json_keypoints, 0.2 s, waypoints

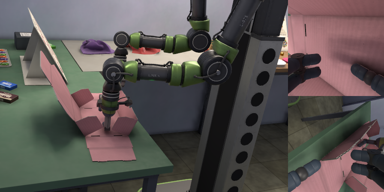R 365 -181 53, 22 78 -59, 15 56 81, 45, tips 0 -32 129, 12 30 130, -12 30 130. L 488 4 23, -8 -61 -79, 12 78 -61, 45, tips 0 31 129, 12 -31 130, -12 -30 131. Base. Camera 897 1184 650, -40 -83 -38, -92 38 13
{"right": {"points": [338.5, -274.3, 123.2, 359.6, -198.9, 26.6, 369.6, -162.2, 79.4], "thumb": [0.0, -31.9, 129.4], "index": [11.5, 30.2, 130.3], "middle": [-11.5, 30.4, 130.3]}, "left": {"points": [497.7, 76.6, 117.4, 492.1, 28.7, 2.9, 484.2, -21.7, 42.6], "thumb": [0.0, 31.3, 129.0], "index": [11.5, -30.7, 130.4], "middle": [-11.5, -30.2, 130.6]}, "base": [0.0, 0.0, 0.000]}

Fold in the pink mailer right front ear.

{"right": {"points": [334.2, -273.0, 120.7, 355.0, -197.8, 23.9, 365.5, -160.9, 76.9], "thumb": [0.0, -32.1, 129.4], "index": [11.5, 30.4, 130.5], "middle": [-11.5, 30.6, 130.3]}, "left": {"points": [496.7, 80.1, 105.6, 491.0, 36.9, -13.3, 481.5, -25.8, 37.7], "thumb": [0.0, 54.9, 133.1], "index": [11.5, -30.3, 131.3], "middle": [-11.5, -30.9, 130.6]}, "base": [-0.4, 0.1, 0.000]}
